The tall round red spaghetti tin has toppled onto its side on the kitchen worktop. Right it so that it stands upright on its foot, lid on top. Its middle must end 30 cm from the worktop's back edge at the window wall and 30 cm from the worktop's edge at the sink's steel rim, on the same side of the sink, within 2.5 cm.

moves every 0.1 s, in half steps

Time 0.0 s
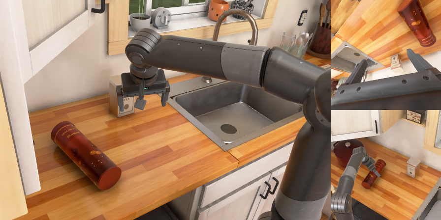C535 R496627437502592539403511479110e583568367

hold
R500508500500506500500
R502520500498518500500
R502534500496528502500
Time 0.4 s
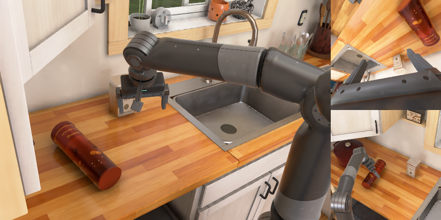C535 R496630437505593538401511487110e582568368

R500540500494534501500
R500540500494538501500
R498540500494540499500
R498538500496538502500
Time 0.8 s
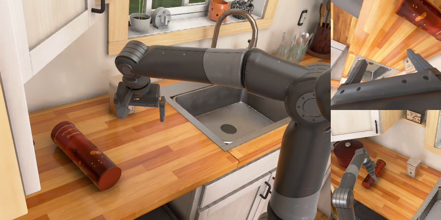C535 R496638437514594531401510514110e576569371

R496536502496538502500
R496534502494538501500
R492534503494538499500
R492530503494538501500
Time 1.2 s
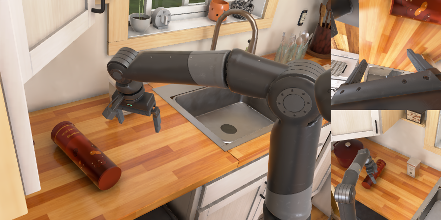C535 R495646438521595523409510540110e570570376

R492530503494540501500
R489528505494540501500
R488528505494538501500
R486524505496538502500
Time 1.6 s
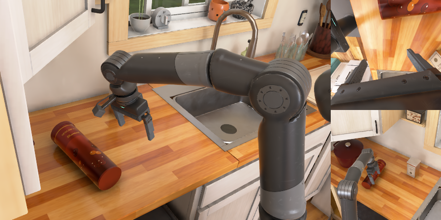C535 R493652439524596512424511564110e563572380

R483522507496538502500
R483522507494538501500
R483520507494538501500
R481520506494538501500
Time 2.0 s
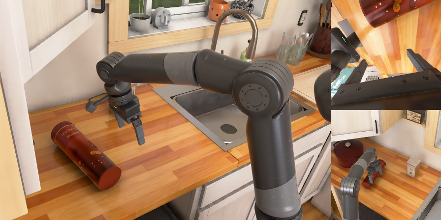C535 R489656440525597501445513583110e556575385

R479518508494538501500
R477518508494538499500
R475516508494538501500
R475514508496538502500
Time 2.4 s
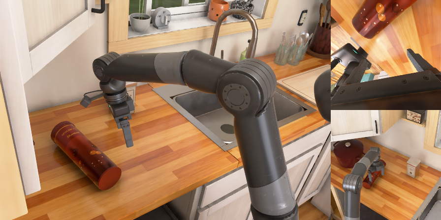C535 R484660442523597490470517594110e549578390

R475512508496538502500
R473512508494538501500
R471510509494540501500
R469510509494538501500
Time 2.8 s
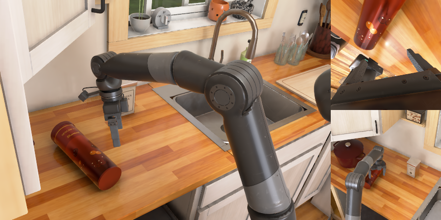C535 R478662444518596481498520598110e544582394

R469508509494538501500
R469508509494538501500
R467506511496538502500
R463504511496538502500
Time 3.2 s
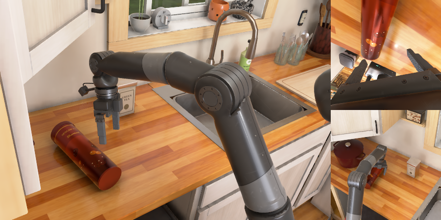C535 R471664446511596473525524594110e540585398

R463504511494538501500
R463504509494538501500
R461504510496540502500
R461502510496540502500e479514506
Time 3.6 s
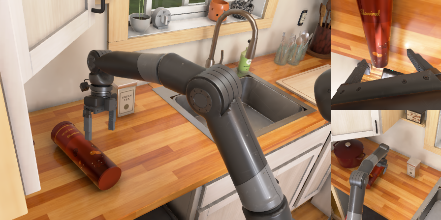C535 R463664448502594467551527582110e536589402

R459502510496538502500
R461500508496534502500
R469500509496528502500
R481500506498518502500
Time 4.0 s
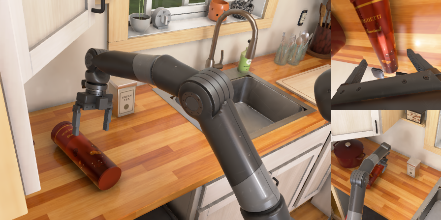C535 R455665450493593465568530567110e532592403

R492500501498508502500
hold
hold
R500504498
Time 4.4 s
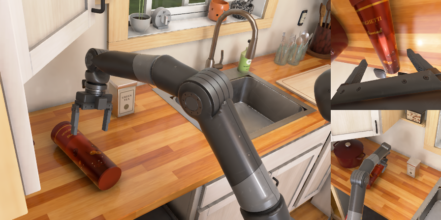C535 R455665450492593464569531566110e532592404

R497532488
R492564477502498500500
R491586469
R491590467500498500460
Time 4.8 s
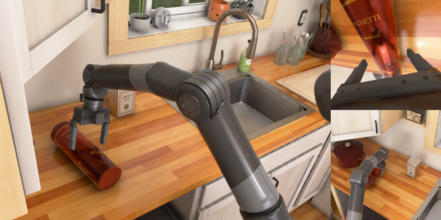C535 R453679445492593465568531567110e530593403

R492570473500500500460
R496544482500500500460
R499518492
hold
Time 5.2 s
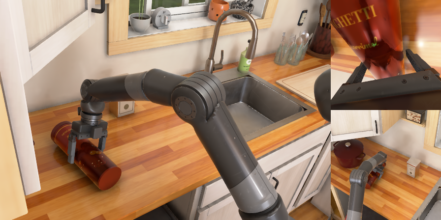C535 R453687442492593465568531567100e528595403

R500498500500500500460
R500500500500500500460
R500500500500500500460
R502500500500500500490
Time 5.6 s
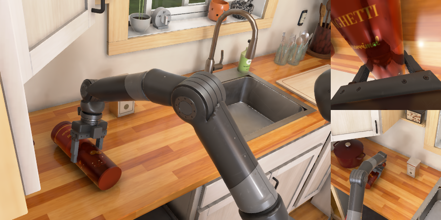C535 R452687442492593465568531567082e528595403

R502500500500500500490
R502500500500500500490
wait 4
R500474502504498504500
R502448504507496513500
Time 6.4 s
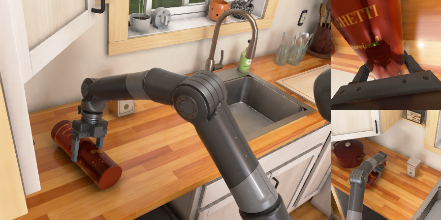C535 R453684442490594466566532568082e529594402

R501424508512492523500
R505418514513490529500
R510422523515488532500
R515436530517488534500
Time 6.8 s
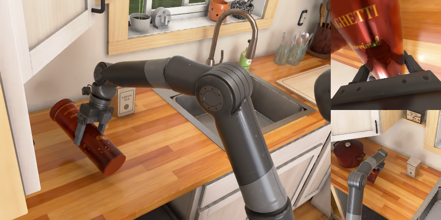C535 R454669446473593474553537576082e540585398

R519450536517488534500
R521456538515488534500
R524462544515488534500
R528464549517488534500
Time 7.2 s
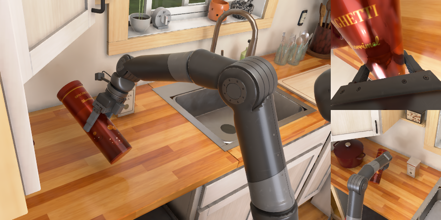C535 R458661454452586482536538585082e552579397

R529468551517488534500
R529470553515488532500
R531470553515488532500e527494509
R531474553515488534500
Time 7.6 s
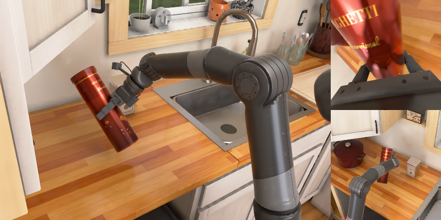C535 R465655465434574486519534592082e560577398

R531480553517486534500
R529486553517486534500
R529490551515488534500
R528494547515488534500
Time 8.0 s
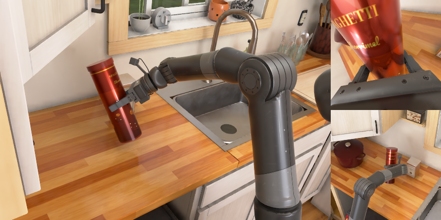C535 R471653476419557487502525597082e564578404

R526494545517488534500
R522496540517488534500
R519500534515488534500
R516504528515488532500
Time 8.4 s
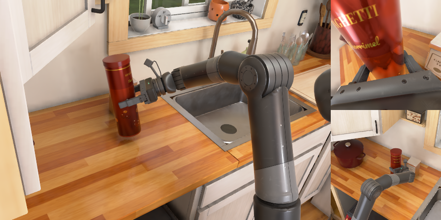C535 R475653484408537485489512599082e567582413

R510508521515488530500
R509510515514490527500
R503514506508492521500
R502516502505496512500
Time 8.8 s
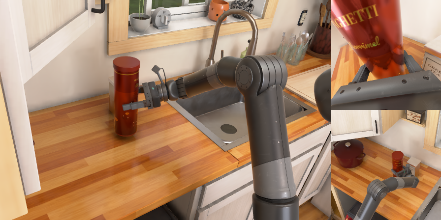C535 R476656487404522481481500598082e568586422

R500510500
hold
R502498500
hold
R500498500
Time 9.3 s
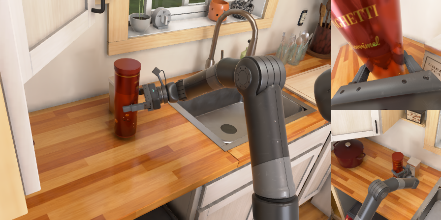C535 R476657487404521481481500598082e568587423

R500502500
R500506500
R500510500498498502500
R500508500
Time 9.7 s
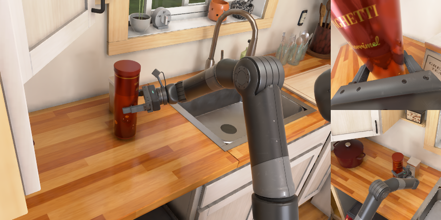C535 R476659487404521480480500598082e567588424

R500508500
R500508500
R500510500
R502510500
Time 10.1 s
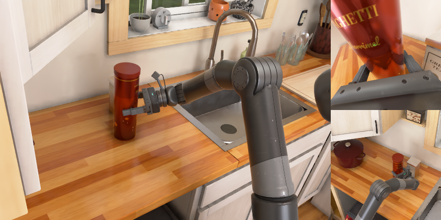C535 R476662487404521480480500598082e567589426

R502508500
R500498500
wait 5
R500500500500500500520
hold
hold
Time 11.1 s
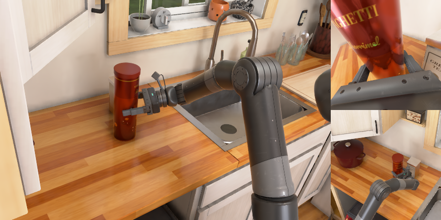C535 R476662487404521480480500598082e567589426

hold
hold
hold
hold
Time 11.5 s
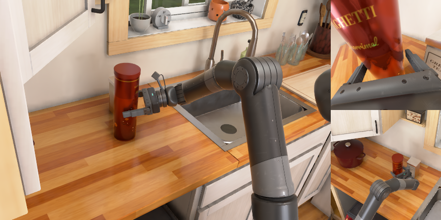C535 R476662487404521480480500598102e567590426

hold
R504498500500500500508
R524494504
R549488511
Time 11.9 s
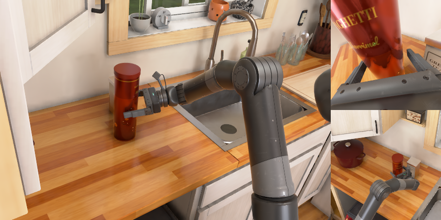C535 R478661487404521480480500598110e568589426

R575484515503500490500
R591480518504500480500
R598476521507500472500
R596478521507500467500
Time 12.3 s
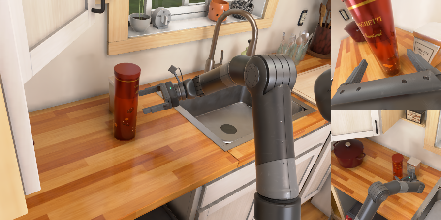C535 R496657491407532481480500598110e574585420

R581478517507500468500
R561482512504500474500
R533490507501500484500
R512496503
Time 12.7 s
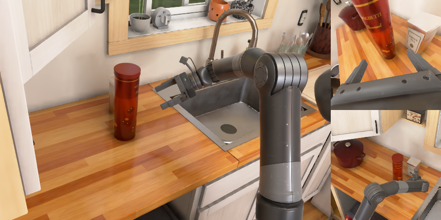C535 R509654493415549483481500598110e576581415

hold
hold
hold
hold
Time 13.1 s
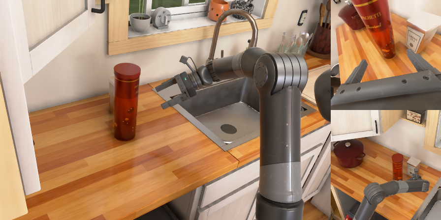C535 R509654494415550483481500598110e576581415

hold
hold
hold
hold
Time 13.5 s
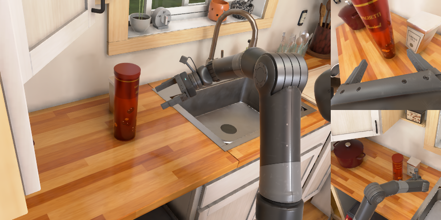C535 R509654494415550483481500598110e576581415

done
